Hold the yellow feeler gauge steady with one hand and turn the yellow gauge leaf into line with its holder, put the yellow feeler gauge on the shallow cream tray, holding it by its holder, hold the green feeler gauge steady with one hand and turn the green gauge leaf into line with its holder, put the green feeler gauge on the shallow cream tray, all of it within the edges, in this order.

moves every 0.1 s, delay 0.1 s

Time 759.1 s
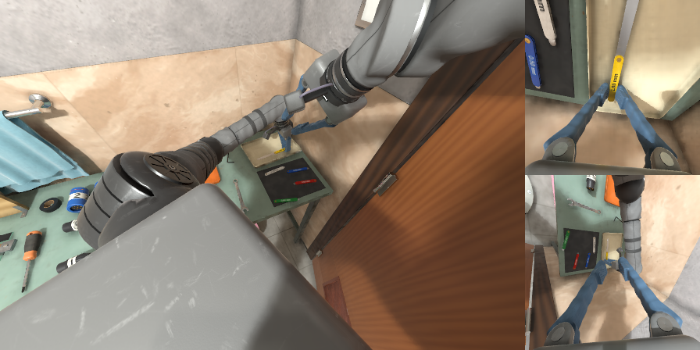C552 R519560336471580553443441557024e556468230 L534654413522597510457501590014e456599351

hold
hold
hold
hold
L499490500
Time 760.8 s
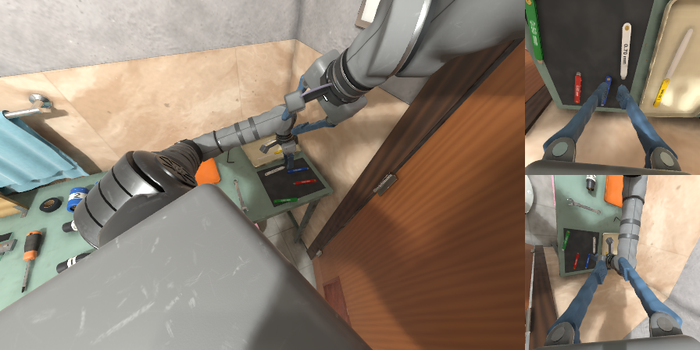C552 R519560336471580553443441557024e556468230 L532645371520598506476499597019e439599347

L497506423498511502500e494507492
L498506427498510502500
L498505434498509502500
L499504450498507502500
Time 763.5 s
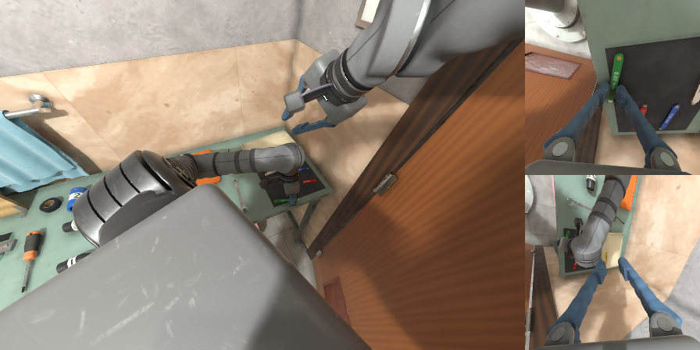C552 R519560336471580553443441557024e556468230 L531655337517599501492500600012e438607341

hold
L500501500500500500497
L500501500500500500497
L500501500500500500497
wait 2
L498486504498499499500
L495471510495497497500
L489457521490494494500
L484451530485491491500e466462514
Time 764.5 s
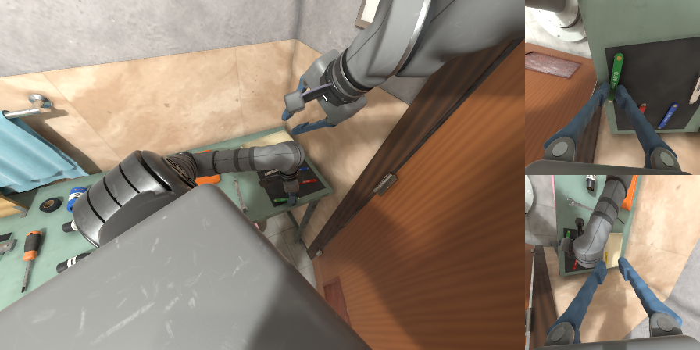C552 R519560336471580553443441557024e556468230 L530651339519598499490502599012e436602344

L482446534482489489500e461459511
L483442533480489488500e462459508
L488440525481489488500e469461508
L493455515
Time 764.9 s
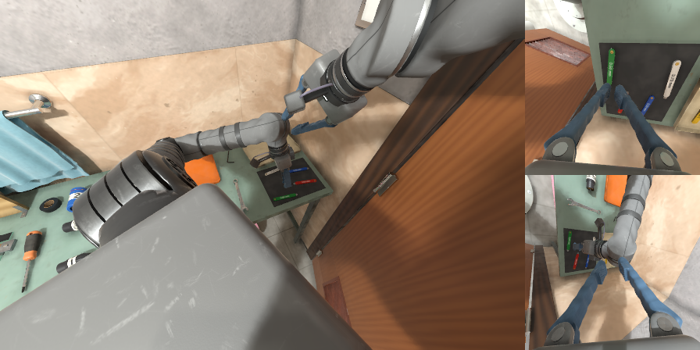C552 R519560336471579553443441557024e556468230 L526637347528595486482519596008e427593346

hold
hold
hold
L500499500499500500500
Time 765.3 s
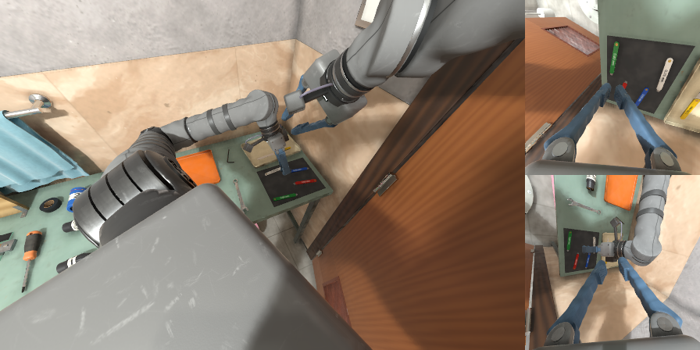C552 R519560336471580553443441557024e556468230 L524626351536591478477531592008e422586348

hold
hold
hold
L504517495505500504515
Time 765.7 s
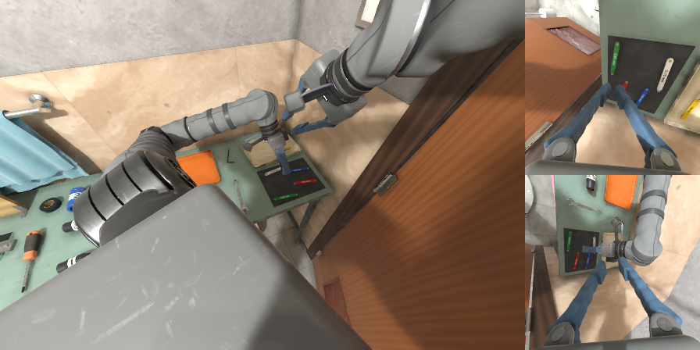C552 R519560336471580553443441557024e556468230 L524625351536591477477532592008e422586348

L507534489510501507500
L511547483514502510500e525530496
L513550481517502511500e530534494
L513546482517502511500e533534494
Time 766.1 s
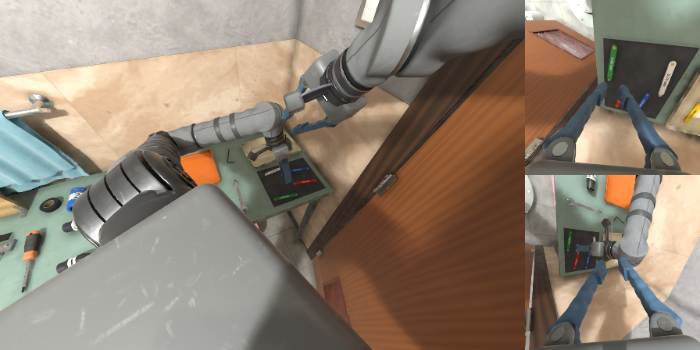C552 R519560336471580553443441557024e556468230 L526637347527595487477519595023e427593347

L513539484516501510500
L510528487513501508500
L507517491509501505500
L503509495
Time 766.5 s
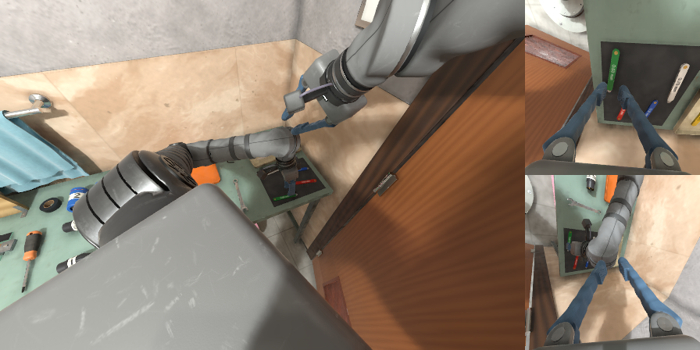C552 R519560336472580553443441557024e556468230 L530647343519598501477504597023e435599346

L502504498503500502500
L501502499501500501500
hold
hold
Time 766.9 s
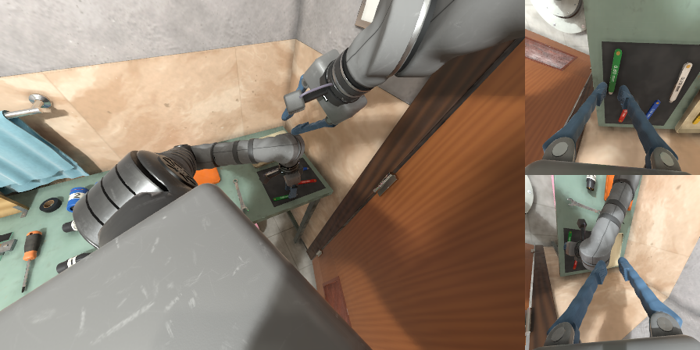C552 R519560336471580553443441557024e556468230 L530648342517598504477500597023e438601345

hold
L499507500
L499513500
L499517499
L500516500
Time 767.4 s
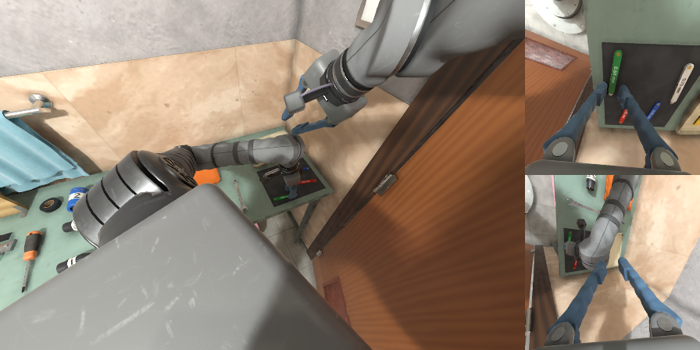C552 R519560336471580553443441557024e556468230 L530650342517598504477500597023e437602345

L500513499
L500511500
hold
L500504500
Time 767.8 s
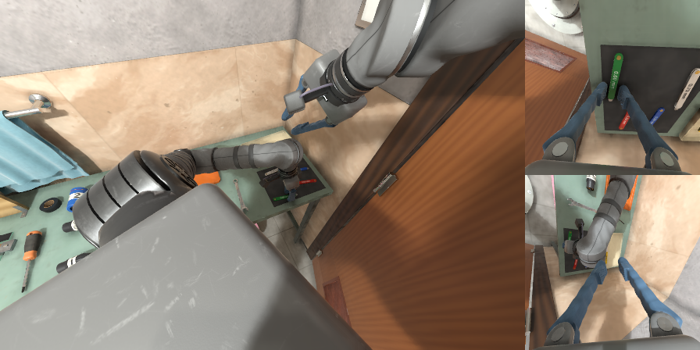C552 R519560336471580553443441557024e556468230 L530654342517598504477500597023e437604343

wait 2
L500503500500500500490
L500503500500500500490
L500503500500500500490
hold
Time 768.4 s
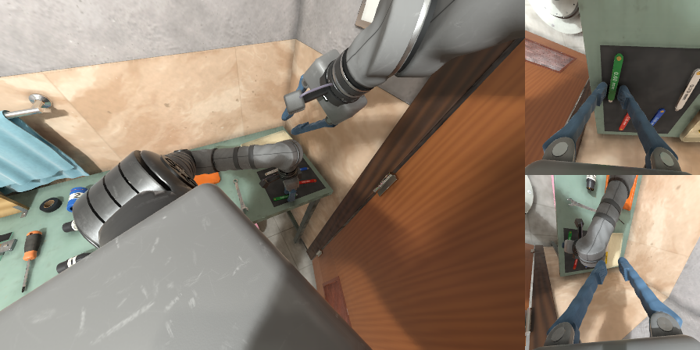C552 R519560336471580553443441557024e556468230 L530655342517598504477500597016e437604343

L500502500500500500492
hold
hold
hold
hold
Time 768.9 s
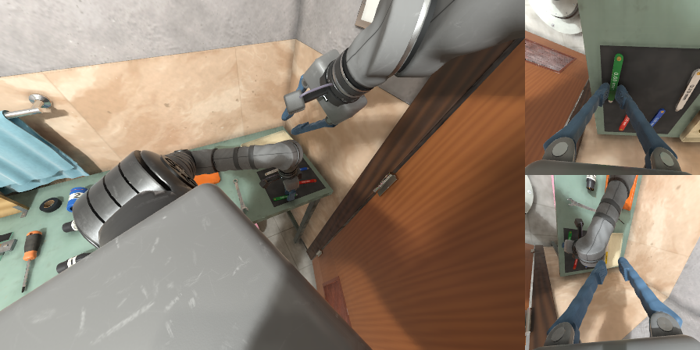C552 R519560336471580553443441557024e556468230 L530655342517598504477500597012e437604343

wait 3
L500490501
L498478503499499499500e498490507
L494463511494497495500e487479511
L489453518488495492500e473469512
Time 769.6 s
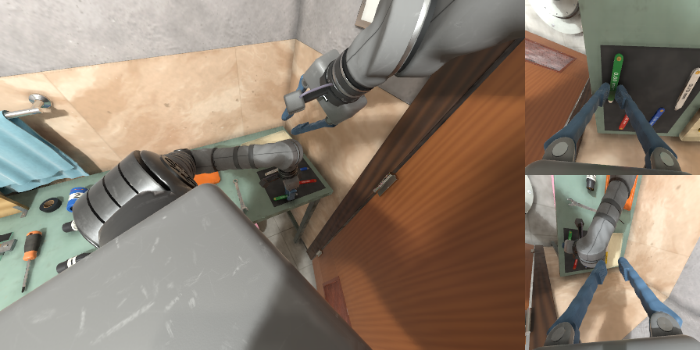C552 R519560336471580553443441557024e556468230 L530653342517598504477500597012e437603343

L485446524483493489500e463460511
L485440524480492487500e460456509
L488434519480491486500e463456507
L492428512480491486500e468457506
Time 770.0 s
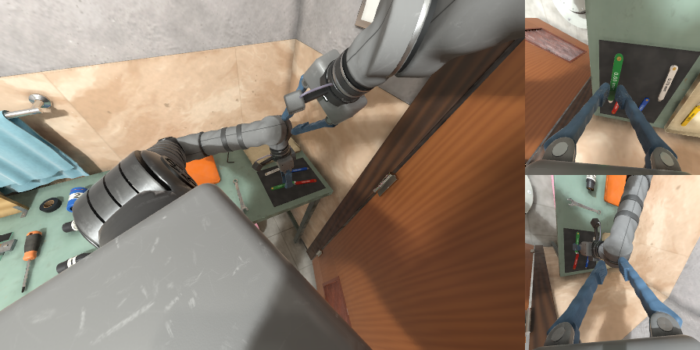C552 R519560336471580553443441557024e556468230 L526638348526596491472516594012e428593347

L496424505481491486500e473459505
L498422500481492486500e477461504
L500421497481492487500e480464503
L500422496481492487500e482467501
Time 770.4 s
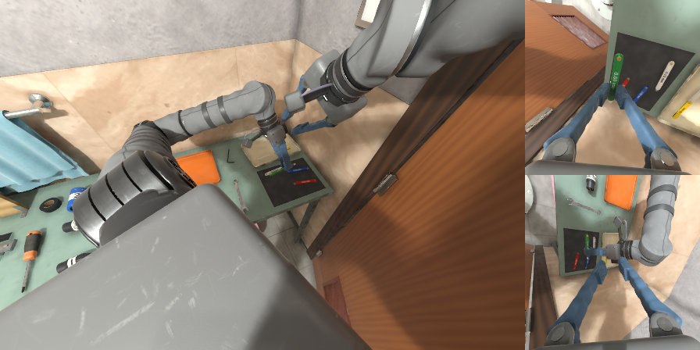C552 R519560336471580553443441557024e556468230 L524613351543586474467542584012e417577349

L500421495481492487500e484470500
L500422495481493487500e486474499
L500421495481493487500e488479498
L501423495482493487500e491484498
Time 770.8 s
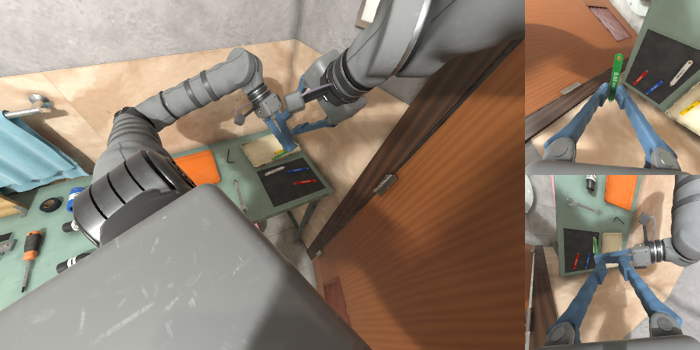C552 R519560336471580553443441557024e556468230 L524589349556574462467562571012e412568349

L503429492484493488500e494487499
L505438489487494490500e497489500
L507451486490496493500e499488502
L508462484493498495500
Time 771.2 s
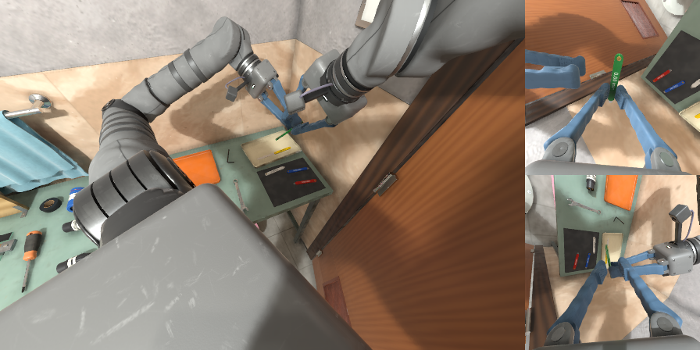C552 R519560336471580553443441557024e556468230 L525567347567560456470576558012e411564349

L508472485
L508479487
L505487492
L503493495
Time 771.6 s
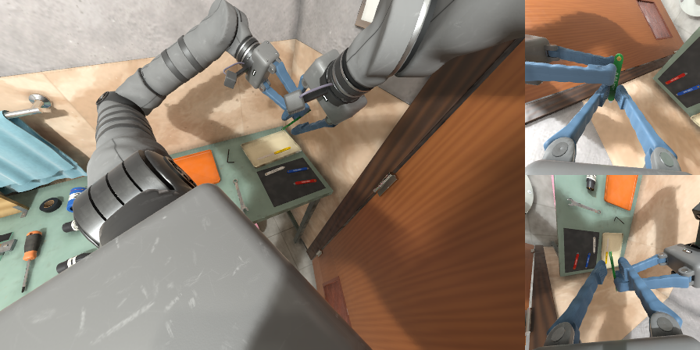C552 R519560336471580553443441557024e556468230 L527559343569556454471579554012e411560350

hold
hold
hold
R500500500500500500476
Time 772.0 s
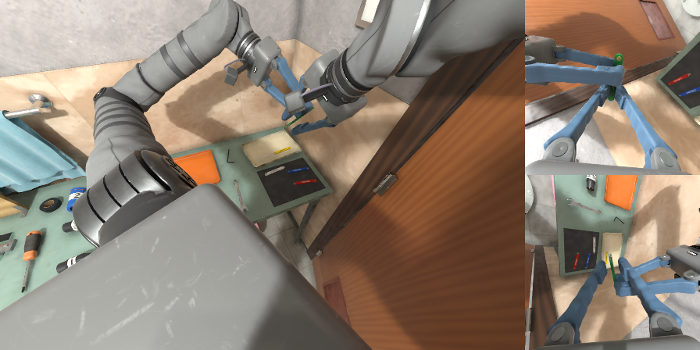C552 R519560336471580553443441557024e556468230 L528557342569555454472580553012e411558350

hold
hold
hold
hold
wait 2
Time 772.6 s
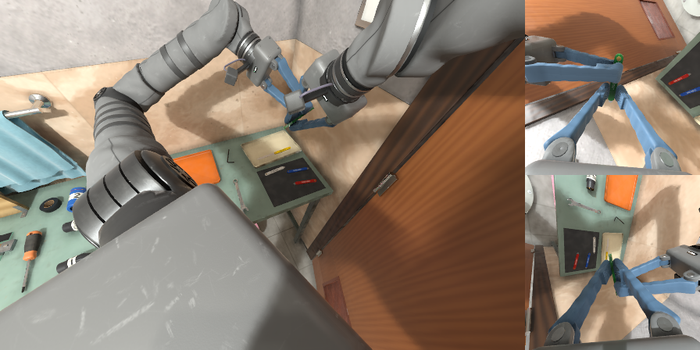C552 R519560336471580553443441557003e556468230 L528557342569555454472580553012e411558350

hold
L500500500500500500512
hold
hold
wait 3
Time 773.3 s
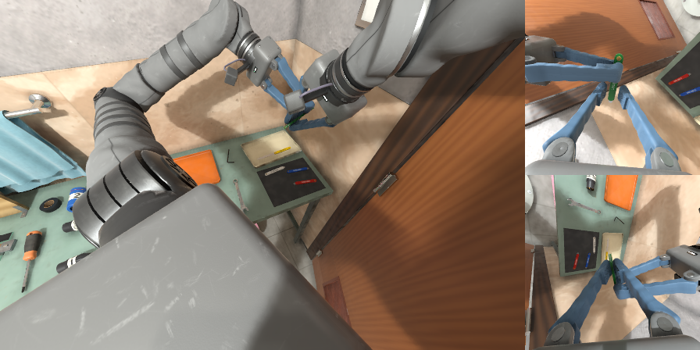C552 R519560336471580553443441557003e556468230 L528557342569555454472580553024e411558350

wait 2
L503499503504499503500e505494504
L505499505507498506500e512493509
L508498508510497508500e520496514
L509498510513497510500
L512497512516496512500
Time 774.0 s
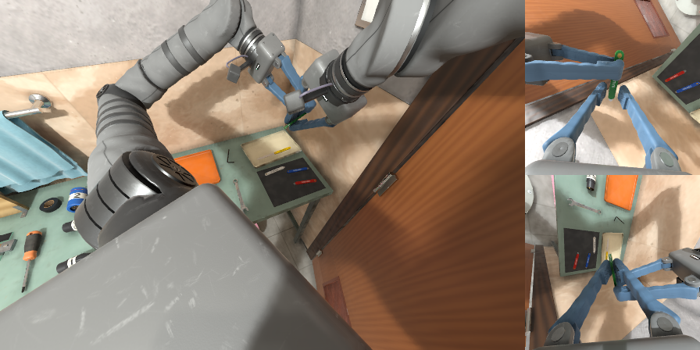C552 R519560336472580553443441558003e555468230 L529557343567562459467574558024e416557354

L514496514519495514500
L516495515521495515500
L515495516519495513500
L512498515
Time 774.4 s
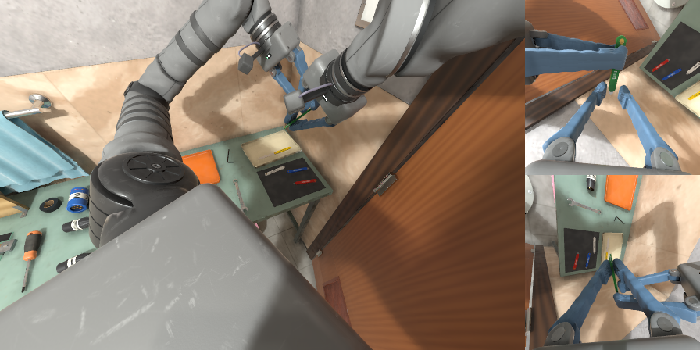C552 R519560336472580553443441558003e555468230 L533556346560575473456559568024e427557359

L507502513507498504500
L501508511
L496513510
L492516510501500500500
